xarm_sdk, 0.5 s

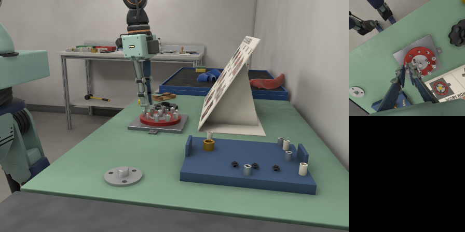R 415 136 938, 11 -3 -99, 25 97 0, 13. Base. Camera 623 -681 1137, -14 95 -29, 99 15 2
arm.set_servo_cartesian([414.8, 135.8, 937.5, -179.8, 6.5, 165.7])
arm.set_gripper_position(82)
base.move(0.0, 0.0, 0.0)

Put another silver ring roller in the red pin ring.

arm.set_servo_cartesian([413.9, 136.3, 929.1, -179.8, 6.1, 165.7])
arm.set_gripper_position(65)
